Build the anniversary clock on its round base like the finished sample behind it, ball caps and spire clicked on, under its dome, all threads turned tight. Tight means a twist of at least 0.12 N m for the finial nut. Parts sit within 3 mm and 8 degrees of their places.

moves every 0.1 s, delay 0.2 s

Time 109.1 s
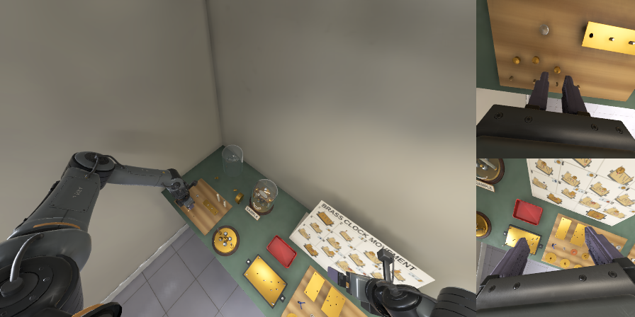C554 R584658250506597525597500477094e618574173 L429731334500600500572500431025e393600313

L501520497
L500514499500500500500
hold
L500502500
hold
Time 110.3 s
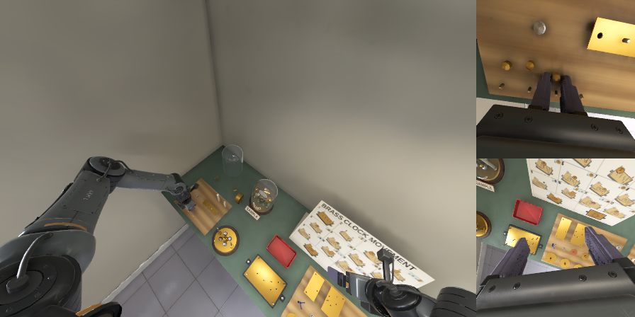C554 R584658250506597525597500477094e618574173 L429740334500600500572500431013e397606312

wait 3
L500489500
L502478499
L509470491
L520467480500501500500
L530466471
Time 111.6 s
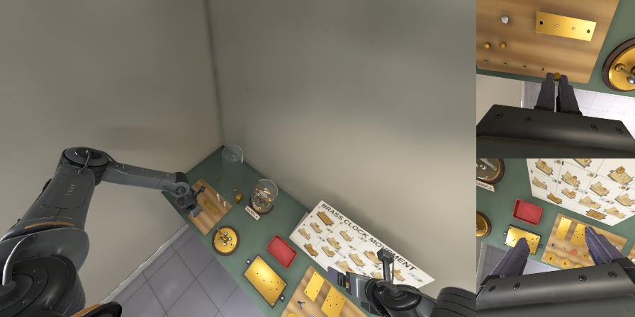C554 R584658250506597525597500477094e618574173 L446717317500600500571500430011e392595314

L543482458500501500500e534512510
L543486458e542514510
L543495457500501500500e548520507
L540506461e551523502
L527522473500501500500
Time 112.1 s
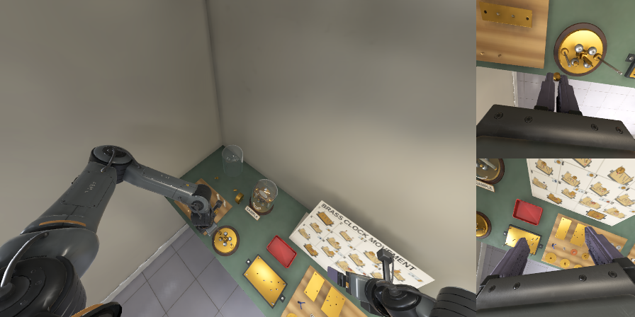C554 R584658250506597525597500477094e618574173 L468706294500600500570500429011e408600319

L513533487
L503534497
L500528500
L499522500
L499517500
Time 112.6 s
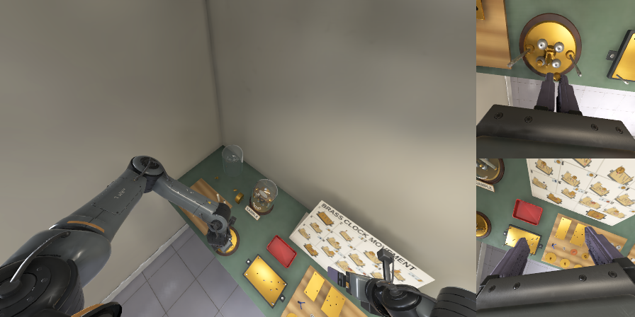C554 R584658250506597525597500477094e618574173 L481718282500600501569501428011e425612316

L500509501
hold
hold
hold
hold
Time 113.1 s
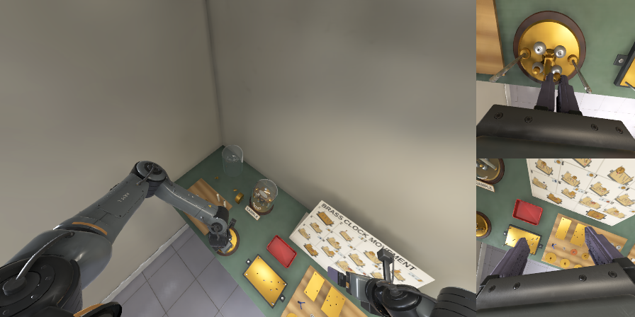C554 R584658250506597525597500477094e618574173 L481725282500600501569500428011e425615315

L500504499
L499508499
L500509499
L500507500501500499500
L500507500
L500508500500500500500
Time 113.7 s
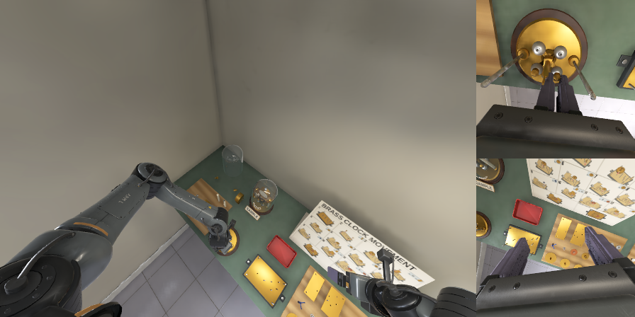C554 R584658250506597525597500477094e618574173 L481728282500600501569500428011e426617314

L499508501
hold
hold
L499500501
L499495501
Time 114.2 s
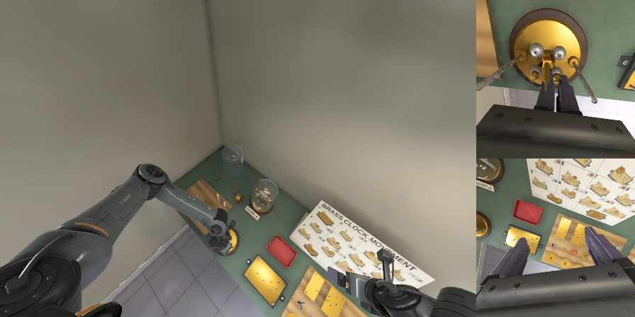C554 R584658250506597525597500477094e618574173 L481729282501600501569500428011e426617313

L500495500
hold
hold
hold
L500501500
L500503500500500500510
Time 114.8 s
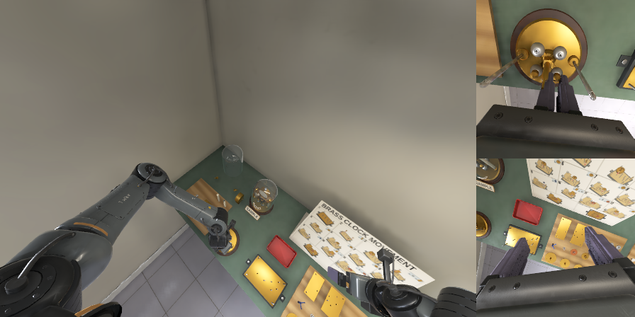C554 R584658250506597525597500477094e618574173 L481728282501600501569500428011e425617314

L500502500500500500507
hold
hold
hold
hold
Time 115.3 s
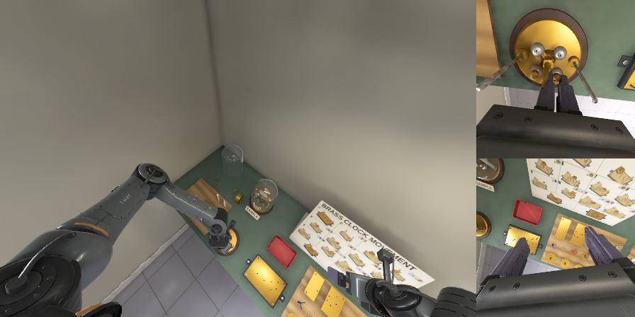C554 R584658250506597525597500477094e618574173 L481729282501600501569500428011e426617313

hold
hold
L500489500
L499476500500500500508
L499466501
L497462503
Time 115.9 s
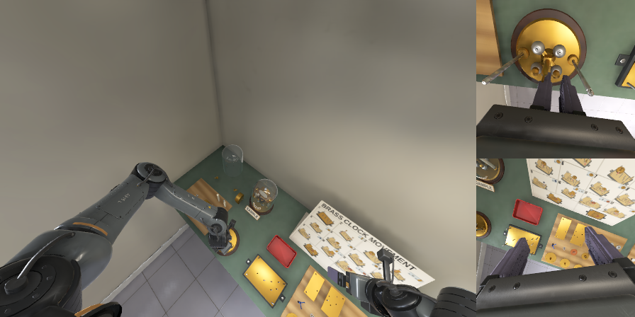C554 R584658250506597525597500477094e618574173 L481725282501600501569500428018e425616314

L487465514500503500500e483474511
L474472528500507501500
L465484539500512501500
L462496542500517500500
L460504544500520500500
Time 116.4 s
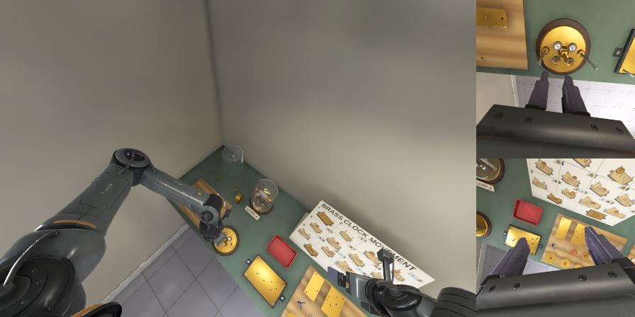C554 R584658251506597526597500477094e618574173 L473708291501600501564501423026e416604319

L460508544500521501500
L461511544500522501500
L462513544500522500500
L462515543500523500500
L462517542500523500500e492492498
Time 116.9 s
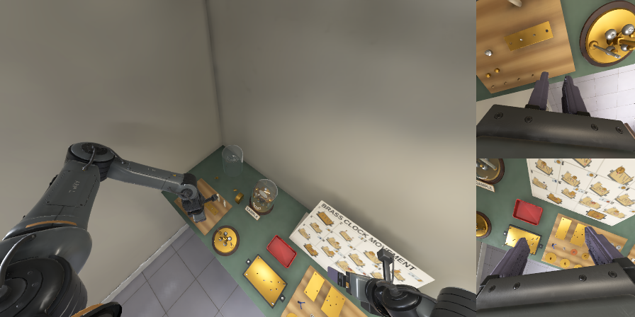C554 R584658250506597525597500477094e618574173 L452711315500600501530501405026e396594316

L463518542500523500500e498496500
L463520542500524500500
L465524538500525501500
L470526533500524500500
L481524522500518500500
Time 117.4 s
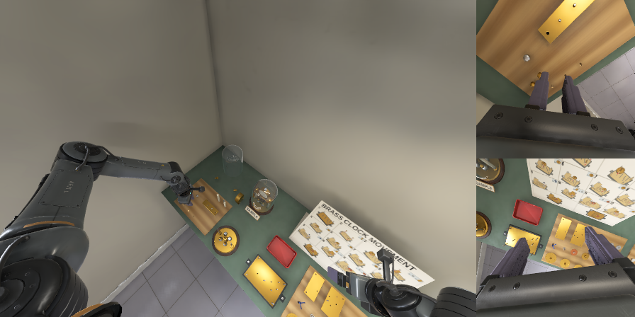C554 R584658250506597525597500477094e618574173 L433720336500600500491500400026e392592315

L491520510501511500500
L498512503501505500500
hold
hold
hold
